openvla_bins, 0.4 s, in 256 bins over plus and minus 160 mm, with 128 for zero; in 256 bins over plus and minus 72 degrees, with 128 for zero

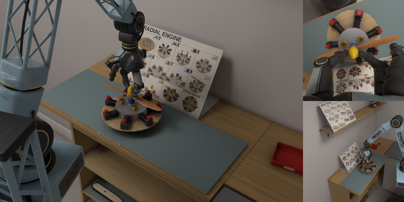R -78 -48 1393, -1 81 59, -53 -50 68, 24, tips 0 -25 175, 30 106 170, 0 22 177, -30 107 171. Base. Camera 1844, 1 -81 -59

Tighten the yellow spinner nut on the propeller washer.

128 128 128 127 182 168 16 128 125 129 128 122 131 128 132 130 128 124 130 128 128 128
